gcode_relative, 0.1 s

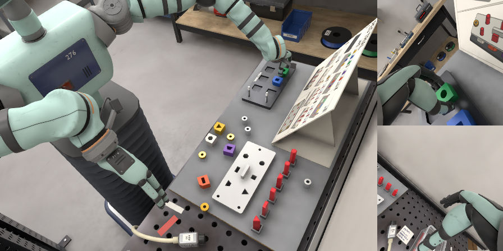R 525 -110 367, 0 0 -100, 100 0 0, 81, tips 13 -10 103, 18 89 104, 3 89 105. L 432 634 46, -1 1 -100, 11 -99 -1, 37, tips 13 -14 105, 18 -64 105, 4 -64 105. Base. Camera 823 -190 866, -51 38 -78, 75 64 -18

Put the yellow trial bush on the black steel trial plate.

T2 G91 G1 X0.3 Y-0.6 Z12.1 A0.0 B0.1 C-0.5 S37.9
T2 M100 (index) 0.0 -1.3 0.0
